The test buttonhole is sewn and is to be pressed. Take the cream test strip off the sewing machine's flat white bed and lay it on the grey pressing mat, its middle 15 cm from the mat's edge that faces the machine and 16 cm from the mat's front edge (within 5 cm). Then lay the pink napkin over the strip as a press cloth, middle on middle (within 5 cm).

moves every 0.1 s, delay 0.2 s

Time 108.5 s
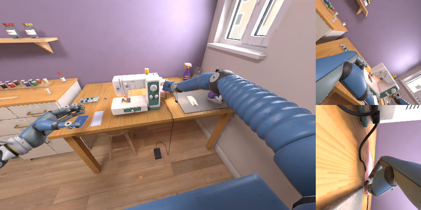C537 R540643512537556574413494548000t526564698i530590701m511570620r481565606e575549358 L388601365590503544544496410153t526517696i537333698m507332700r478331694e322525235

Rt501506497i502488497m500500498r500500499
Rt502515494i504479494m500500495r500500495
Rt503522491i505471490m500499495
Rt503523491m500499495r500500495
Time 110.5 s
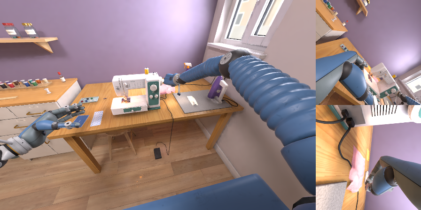C537 R542625509537557573412495548000t524568697i531586701m511572602r481569591e578529357 L388601364590503544544496410153t526517696i537333698m507332700r478331694e322525235

Rt502499500i501498500m500500499r500501500
Rm500498505r500499504
Rt502500499m500498508r500498507
R502499498t501501499i500498499m500498508r500497507
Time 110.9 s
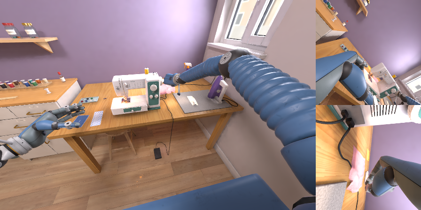C537 R542625509537557573412495548000t525566697i531587701m511573598r481570588e578529357 L388601364590503544544496410153t526517696i537333698m507332700r478331694e322525235

Rm500499505r500498505
Rm500500503r500499503
Rm500500502
Rr500500501
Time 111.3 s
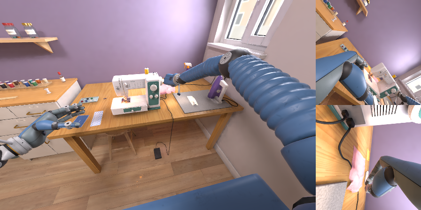C537 R542625509537557573412495548000t525564697i531586701m511570607r481567596e578529357 L388601364590503544544496410153t526517696i537333698m507332700r478331694e322525235

Rm500500501
hold
R502499499t501501500i500499500m500500501r500500501
R501503499500501500500t501492501i499508501m500500504r500499503
R501506499t501479501i498519501m500499508r500498507
R500510499500502500500t501475501i497525501m500500509r500499508
R501511500501502500500i497519499r500499506
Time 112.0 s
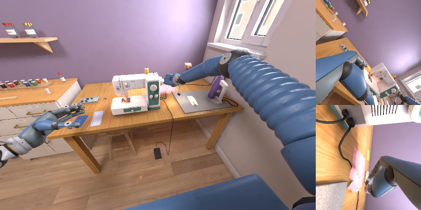C537 R543625509537557573413495548000t525563697i531588701m511570611r481566598e578529357 L388601364590503544544496410153t526517696i537333698m507332700r478331694e322525235

R501511500501503500500t500492500i498508499
R501511500
R500510499500503500500
R500511499t500501500
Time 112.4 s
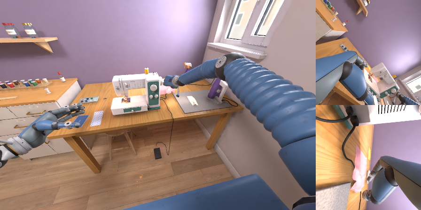C537 R543630510539557572414495551027t526539698i528612701m511570620r482564606e575532357 L388601364590503544544496410153t526517696i537333698m507332700r478331694e322525235

R500511499500503500500
R501512500
R501512500501502500500
R502511500501502500500
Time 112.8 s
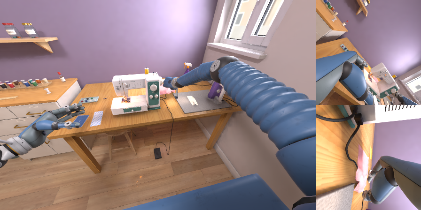C537 R542634510541558571415495553026t526539698i528612701m511570620r482564606e571535357 L388601364590503544544496410153t526517696i537333698m507332700r478331694e322525235

R501512498500502500500
R500511498
R501511498
R502513498
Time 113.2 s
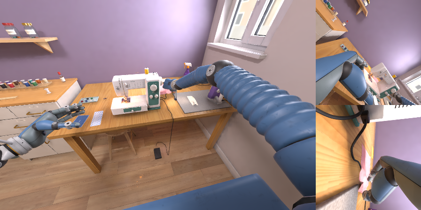C537 R542638510542557570416495555026t526539698i528612701m511570620r482564606e569539358 L388601364590503544544496410153t526517696i537333698m507332700r478331694e322525234

R503513498
R502510499
R502508499
R501507498t501500500
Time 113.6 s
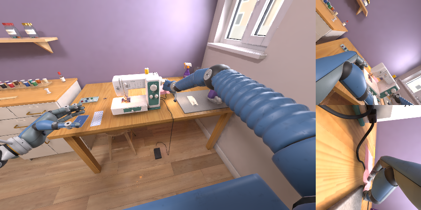C537 R542643510543558569417495555026t526539698i528612701m511570620r482564606e567543358 L388601364590503544544496410153t526517696i537333698m507332700r478331694e322525234

R502507498t503500500
R502506498i499499499
Rt505500501i500498499
Rt506500501
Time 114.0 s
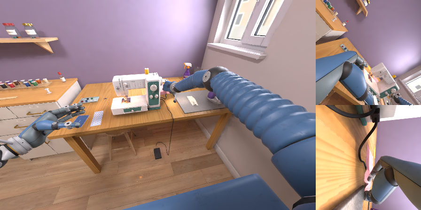C537 R542644511543557570417495556026t523540697i527612701m511570620r482564606e566545358 L388601365590503544544497410153t526517696i537333698m507332700r478331694e322525235

Ri500498499
Rt505502500i501496499m500500499r500500499
Rt504505499i501494499m500499495r500500495
R501505497t504505499
Rm500499495r500500495
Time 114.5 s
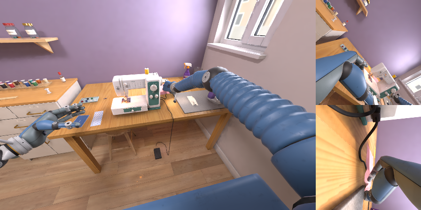C537 R543644511544557570417496556024t523540698i528609699m511570619r482564606e566545358 L388601365590503544544496410153t526517696i537333698m507332700r478331694e322525235

Rm500500495r500500495
Rt504502500i500498500m500500495
Rt504507499i501493499m500500495r500501496
Rt505515497i502485497m500500496
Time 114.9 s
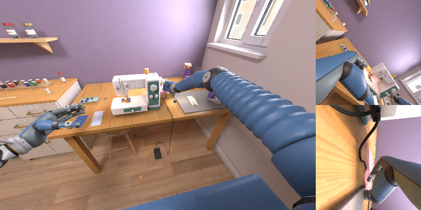C537 R542644511543557570417495555020t523543697i528607699m511570613r482564599e567546358 L388601365590503544544496410153t526517696i537333698m507332700r478331694e322525235

Rt505521496i503480495m500501496r500501497
R502505496499500500500t504517496i503482495m500501496r500501497
Rt502511497i502486496m500501496r500501497
R503506496t502506498i502489497m500501497r500502497
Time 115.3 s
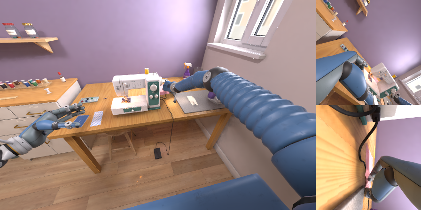C537 R542644511543557570417494555002t526556694i529597697m511570607r482565595e567546358 L388601365590503544544496410153t526517696i537333698m507332700r478331694e322525235

R503504496t501504500m500501498
R504500496t501505499i502489497r500502498
R504495496t501506499i502488497m500501499
R504489496t501507498i502487496
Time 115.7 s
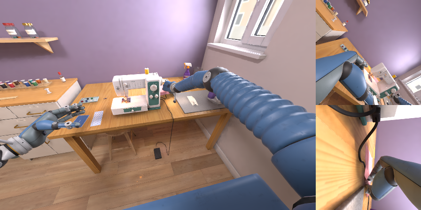C537 R542643511543556571417494555000t528564693i530590696m511571602r481568591e567546358 L388601365590503544544496410153t526517696i537333698m507332700r478331694e322525235

R503484497t501509498i502487496
R503479498i502487496 L500497498
R504477497i502486496
R505474496t500505499i501491497m500500499r500501499
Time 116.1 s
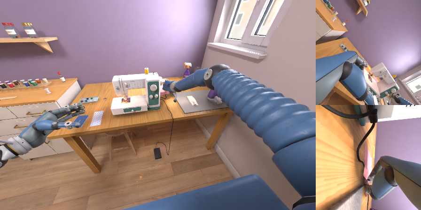C537 R542642510543557570417495555000t528564693i530589697m511572601r481569590e567542358 L388601364590503544544496410153t526517696i537333698m507332700r478331694e322525235

R506471495t500500501i501496500
R506468495t500501500i501496499
R506471495t500504499i501493498
R506476496t500508498i501490497m500500501r500499500
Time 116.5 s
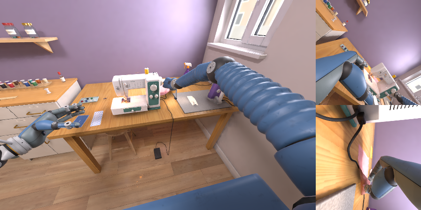C537 R543634509543557570417495555000t528563695i530589698m512572601r481570590e568534357 L388601364590503544544496410153t526517696i537333698m507332700r478331694e322525234

R505484497t501511497i502488496
Rt501509498i502490497
R502496498t500504500i501495499m500500499
hold
